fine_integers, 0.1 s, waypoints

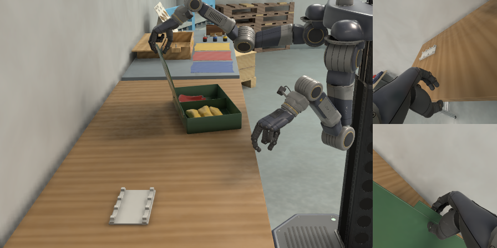R 738 -120 1146, 17 4 -99, 96 22 17, 21, tips 15 29 124, 23 65 126, 6 65 125, -10 40 66, -21 39 60. L 355 370 927, 16 7 -99, -90 -41 -17, 32, tips 15 -24 124, 24 -70 125, 7 -70 125, -10 -41 66, -22 -39 60. Base. Camera 521 1647 1542, 6 -92 -38, -100 -5 -4
73784,-12034,114584,18904,23653,2061,2097,1525,2931,12375,2337,6536,12553,638,6518,12530,-961,4026,6632,-2110,3874,5965,35483,37032,92725,-25209,16170,-1447,3185,1514,-2355,12396,2375,-7034,12492,653,-7047,12502,-958,-4069,6640,-2167,-3911,5969,0,0,0

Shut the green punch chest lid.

73751,-12068,114392,18867,23685,1989,2187,1536,2827,12382,2332,6508,12564,635,6503,12545,-965,4035,6661,-2089,3874,6023,35448,37086,92717,-25211,16170,-1448,3190,1524,-2332,12399,2372,-7039,12490,675,-7034,12498,-958,-4071,6653,-2135,-3913,5886,-5,58,0
